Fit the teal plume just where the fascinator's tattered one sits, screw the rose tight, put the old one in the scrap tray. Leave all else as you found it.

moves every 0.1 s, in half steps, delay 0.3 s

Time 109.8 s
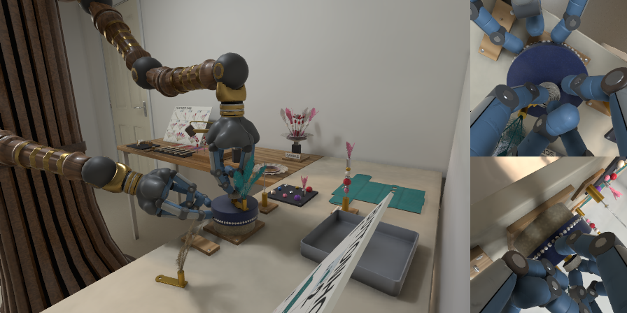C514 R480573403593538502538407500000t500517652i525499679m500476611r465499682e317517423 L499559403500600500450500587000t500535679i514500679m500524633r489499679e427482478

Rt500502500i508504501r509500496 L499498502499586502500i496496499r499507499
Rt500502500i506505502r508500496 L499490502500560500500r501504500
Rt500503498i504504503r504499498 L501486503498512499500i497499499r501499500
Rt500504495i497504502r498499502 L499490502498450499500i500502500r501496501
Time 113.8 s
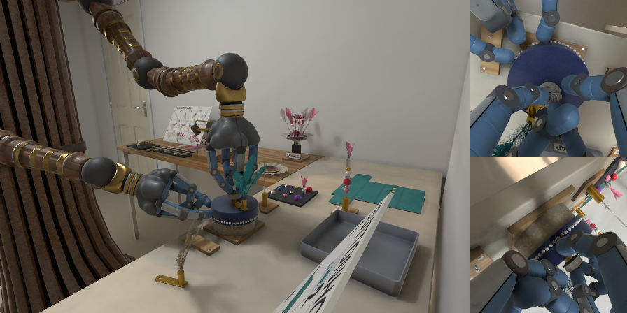C514 R480573403593538502538407500000t500516654i526500678m500476611r465502681e317517423 L499559403500600500477500597000t500535679i513500679m500524633r486498680e428481479

Rt500504495i498503502r512497496 L500488504500540500500i498499499r504504497
Rt500503496i493503500r510498496 L499490502500482500500i499500499r499500501
Ri493503500r505500497 L499494502500428500500i500500499r497497502
Ri493503500r498502500 L499498502500406500500
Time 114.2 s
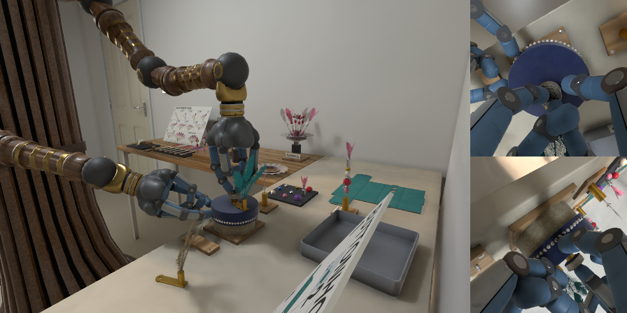C514 R480573402593538501538407500000t500517653i529500678m500476611r472500679e317517423 L499558403499600500543500590000t500535679i512500680m500524633r490502677e430481481

Rr491505503 L497500501501402498500r498498501
Rt500502499i497504501r486507505 L497500501501402498500i501501500
Ri500503501r484507506 L500498500500402500500
L502498501500402500500
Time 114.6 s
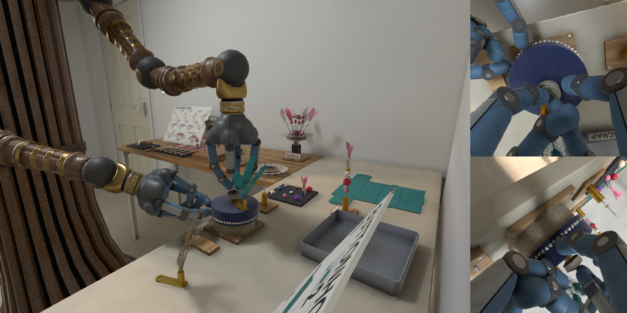C514 R480573403593538502538407500000t500517652i525500678m500476611r479498676e317517423 L499557403499600500504500600000t500535679i511499679m500524633r489501678e429481480

L499500502500404500500
Rt500502500i503500500r509495497 L499500502501404498500
Rt500502500i505499500 L497498501501402498500
Rt500502501i507500500 L499500502500406500500
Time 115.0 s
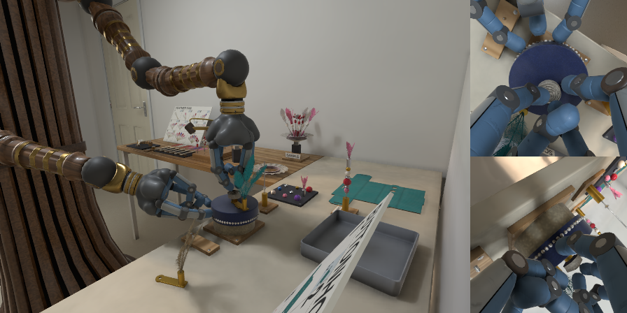C514 R480573403593538502538407500000t500517653i525500679m500476611r464505682e317517424 L499557403499600500433499575000t500535679i512500679m500524633r488500679e426482477

Rt500502500i506501501r511497495 L499508502500430500500
Ri504503503r511498496 L499512502500462500500
Rt500504495i498504502r510499497 L498508503500520500500
Ri493505501r500501501 L496504502498574499500
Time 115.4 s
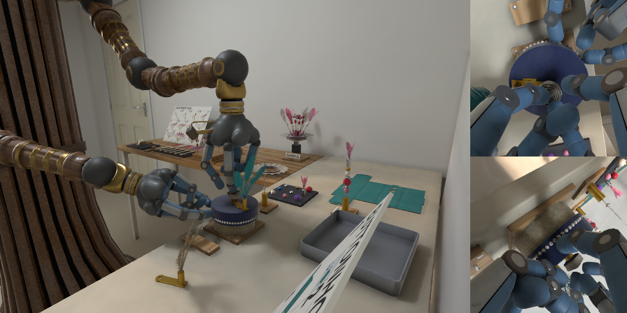C514 R480573402593538502538407500000t500516656i528499677m500476611r471500680e317517423 L499557403499600500400499510000t500535679i512500679m500524633r488500679e423482474

Rt500504494i493505500r492503503 L499504502498596499500r499499501
Rt500503496i493505500r486505505 L502504501500600500500r498498501
Ri495505501r486506505 L500504500500602500500r498497502
Rt500502499i498504501r485506505 L499502502500602500500i500499501r498496502
